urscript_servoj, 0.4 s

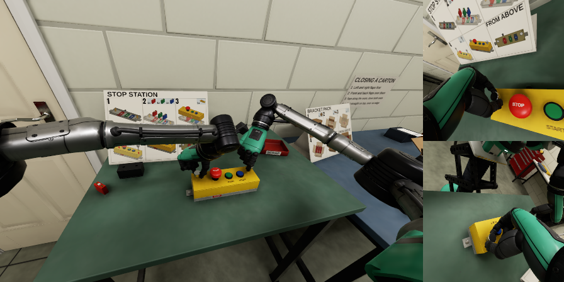R joints 78 63 -60 85 117 -108 -98, 451 -316 960, 1 1 -100, -58 82 0, 7, tips 16 31 124, 15 62 125, 7 45 63, -10 43 56, -22 42 51. L joints 112 -5 -100 85 71 -95 114, 476 -128 959, -1 -1 -100, -91 -42 1, 6, tips 19 -32 124, 15 -62 125, 7 -45 62, -10 -43 56, -22 -42 51. Torso joints 224. Base. Camera 153 -35 1296, 78 -33 -53, -36 -93 5
servoj([1.3639, 1.0952, -1.0484, 1.4788, 2.0453, -1.8793, -1.7023]) # right
rq_move(236) # right
set_thumb([0.016, 0.031, 0.124]) # right
set_index([0.015, 0.062, 0.125]) # right
set_middle([0.007, 0.045, 0.063]) # right
set_ring([-0.010, 0.043, 0.056]) # right
set_little([-0.022, 0.042, 0.051]) # right
servoj([1.9567, -0.0845, -1.7465, 1.4873, 1.2424, -1.6539, 1.9853]) # left
rq_move(238) # left
set_thumb([0.019, -0.032, 0.124]) # left
set_index([0.015, -0.062, 0.125]) # left
set_middle([0.007, -0.045, 0.062]) # left
set_ring([-0.010, -0.043, 0.056]) # left
set_little([-0.022, -0.042, 0.051]) # left
set_torso([0.224])
set_base([0.000, 0.000, 0.0000])

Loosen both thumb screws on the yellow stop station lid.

servoj([1.3216, 1.1684, -1.0219, 1.5489, 2.0670, -1.7416, -1.5157]) # right
rq_move(229) # right
set_thumb([0.016, 0.029, 0.124]) # right
set_index([0.016, 0.064, 0.125]) # right
set_middle([0.007, 0.045, 0.064]) # right
set_little([-0.022, 0.041, 0.052]) # right
servoj([1.8719, 0.0066, -1.6725, 1.5903, 1.0999, -1.6090, 1.7902]) # left
rq_move(233) # left
set_thumb([0.020, -0.031, 0.124]) # left
set_index([0.015, -0.065, 0.125]) # left
set_middle([0.007, -0.044, 0.063]) # left
set_ring([-0.009, -0.042, 0.056]) # left
set_little([-0.022, -0.041, 0.051]) # left
set_torso([0.226])
set_base([0.000, 0.000, 0.0001])
